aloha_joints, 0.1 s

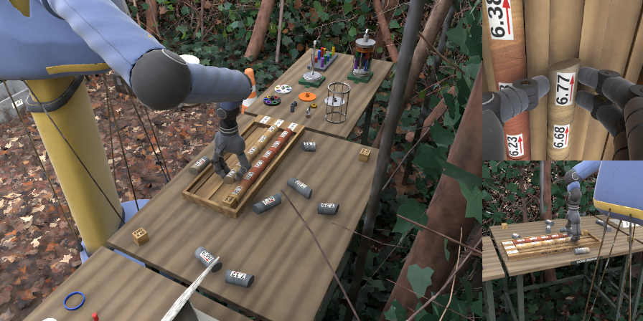R joints 74 52 -113 117 -62 -25 0, 532 -292 40, 0 0 -100, -87 49 0, 29, tips 0 -26 176, 15 25 178, -15 25 178. Torso joints 866. Base. Camera 605 -1410 953, -3 79 -61, 100 1 -4
[1.285, 0.910, -1.967, 2.044, -1.076, -0.437, -0.004, 0.19, 0.000, -0.026, 0.176, 0.015, 0.025, 0.178, -0.015, 0.025, 0.178, 0.866, 0.000, 0.000, 0.000]

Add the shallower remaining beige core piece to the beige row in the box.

[1.286, 0.910, -1.967, 2.047, -1.077, -0.438, -0.001, 0.20, 0.000, -0.028, 0.176, 0.015, 0.027, 0.178, -0.015, 0.027, 0.178, 0.866, 0.000, 0.000, 0.000]
